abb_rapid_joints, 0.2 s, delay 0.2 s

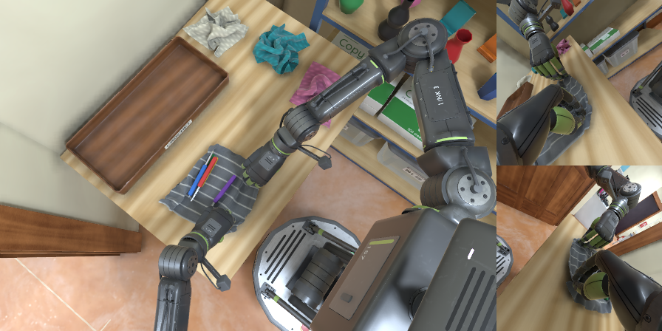R joints 90 53 -110 122 86 -30 -22, 383 -86 36, 15 8 -99, 8 99 9, 0, tips 15 43 123, 21 54 125, 4 52 125, -13 49 122, -28 51 110. L joints 51 45 -62 113 87 -63 -35, 379 74 17, -1 -7 -100, 1 100 -7, 0, tips 15 -45 122, 21 -54 125, 4 -53 124, -13 -50 122, -28 -51 109. Torso joints 381. Base. Camera 295 96 933, 14 -21 -97, -81 -59 1
T_ROB_R: MoveAbsJ [89.5,53.2,-109.9,121.8,85.6,-30.3,-22.1], vmax, fine, tool0;
T_ROB_R: g_MoveTo 0.0;
T_ROB_R: Set_thumb [14.7,42.5,123.1];
T_ROB_R: Set_index [21.2,54.5,125.3];
T_ROB_R: Set_middle [3.9,52.3,124.6];
T_ROB_R: Set_ring [-12.8,48.6,121.7];
T_ROB_R: Set_little [-27.8,50.5,109.5];
T_ROB_L: MoveAbsJ [50.5,45.3,-62.5,112.5,87.1,-63.1,-35.4], vmax, fine, tool0;
T_ROB_L: g_MoveTo 0.0;
T_ROB_L: Set_thumb [14.9,-45.3,121.7];
T_ROB_L: Set_index [20.7,-53.8,125.2];
T_ROB_L: Set_middle [3.9,-52.7,123.6];
T_ROB_L: Set_ring [-12.9,-49.5,122.0];
T_ROB_L: Set_little [-27.6,-51.5,109.4];
Set_torso [380.8];
Set_base [0.0,0.0,0.0];

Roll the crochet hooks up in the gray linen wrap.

T_ROB_R: MoveAbsJ [90.1,52.6,-109.2,121.7,86.6,-31.1,-21.5], vmax, fine, tool0;
T_ROB_R: Set_thumb [15.7,44.9,122.5];
T_ROB_R: Set_index [20.8,50.2,123.7];
T_ROB_R: Set_middle [3.9,52.1,124.6];
T_ROB_R: Set_ring [-12.8,48.5,121.7];
T_ROB_R: Set_little [-27.8,50.4,109.5];
T_ROB_L: MoveAbsJ [52.2,44.6,-61.8,112.6,87.9,-64.5,-34.2], vmax, fine, tool0;
T_ROB_L: Set_thumb [16.8,-52.0,118.9];
T_ROB_L: Set_index [20.2,-47.1,122.7];
T_ROB_L: Set_middle [3.9,-51.7,123.1];
T_ROB_L: Set_ring [-12.8,-49.8,122.0];
T_ROB_L: Set_little [-27.5,-51.4,109.4];
Set_base [0.1,0.0,0.0];
